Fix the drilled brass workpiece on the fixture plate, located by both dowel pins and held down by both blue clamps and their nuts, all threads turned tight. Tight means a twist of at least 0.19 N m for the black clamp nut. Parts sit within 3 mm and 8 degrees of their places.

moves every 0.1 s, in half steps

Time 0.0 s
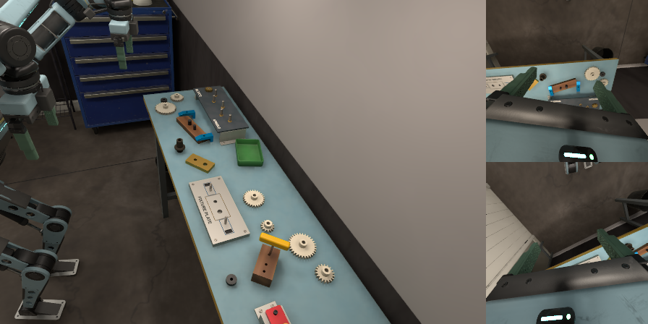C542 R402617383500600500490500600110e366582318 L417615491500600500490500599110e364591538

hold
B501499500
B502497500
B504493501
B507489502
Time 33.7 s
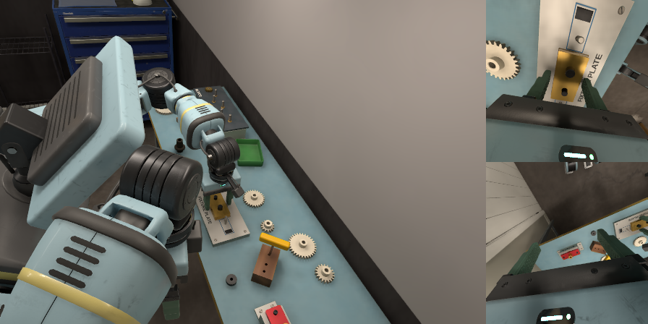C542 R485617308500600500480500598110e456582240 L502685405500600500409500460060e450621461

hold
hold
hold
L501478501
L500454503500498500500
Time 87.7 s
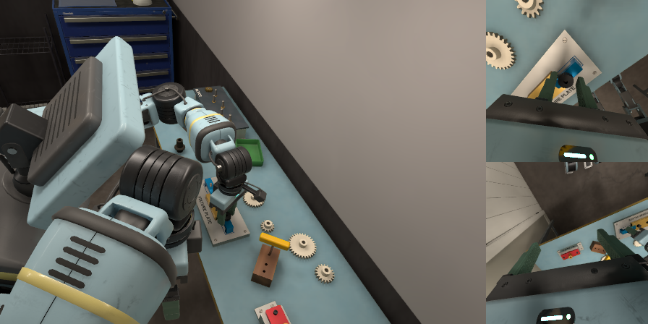C542 R485617308500600500480500598110e456582240 L509679388500600500452500412037e460625448

L500500500500394500500e500484494
L500500500501394501500
L500498500501392501500
L500498500501392499500
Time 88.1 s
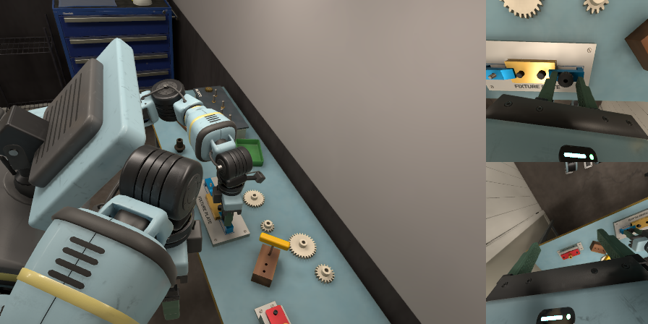C542 R485617308500600500480500598110e456583241 L509679388500600500531500405037e460623447

L500500500501392499500
L500500500500392500500
L500502500500392500500
L500502500500392500500e497482497
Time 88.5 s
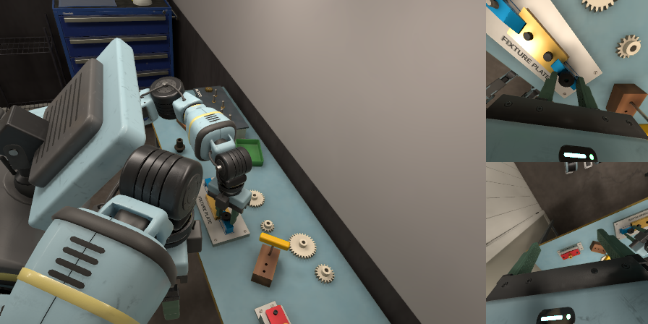C542 R485617308500600500480500598110e456583241 L509679388500600500591500458037e459621447

L500500500500392500500
L500498500500392500500
L500502500500400500500
L500500500500438500500
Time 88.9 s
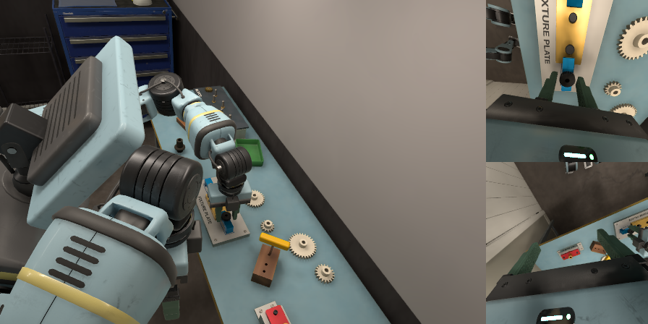C542 R485617308500600500480500598110e456582240 L509679388501600500595499532037e459617446

hold
hold
L500500500500500500485
hold
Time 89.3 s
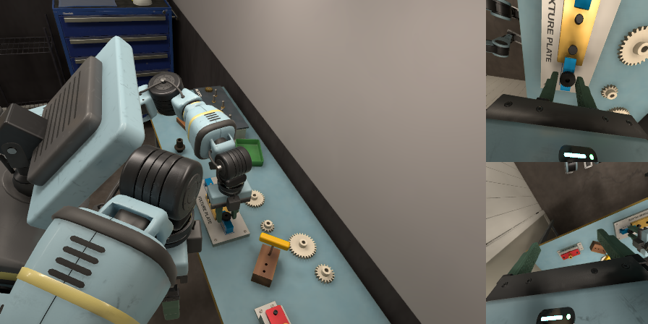C542 R485617308500600500480500598110e456582240 L509679388501600500593499536028e459617446

hold
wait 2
L499500501501500501494
hold
hold
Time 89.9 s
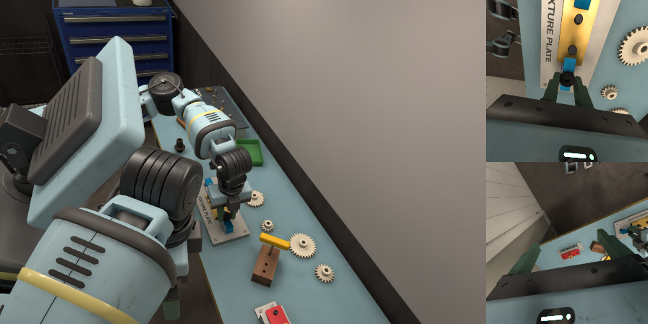C542 R485617308500600500480500598110e456582240 L509679388500600501593500536027e459617446

L500500500499534501500
L500500500499570501500
L500500500500582500500
L500500500500580500500
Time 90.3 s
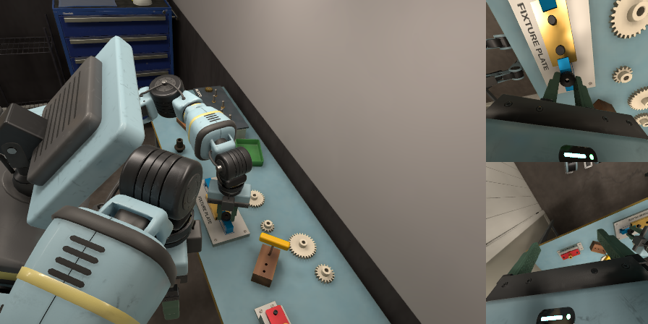C542 R485617308500600500480500598110e456582240 L509679388500600500599500487027e459619447

L500500500500572500500e500506503
L500500500500566500500
L503500500500562500500
L503500500500560500500
